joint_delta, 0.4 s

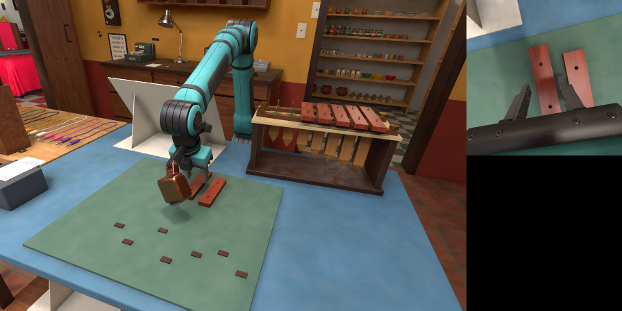R joints 15 16 96 1 88 2, 696 -167 824, -32 10 -94, 29 96 0, 48. Base. Camera 1351 -55 1248, -88 -1 -47, -3 100 4

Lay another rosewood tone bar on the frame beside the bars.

R499502504500493500500
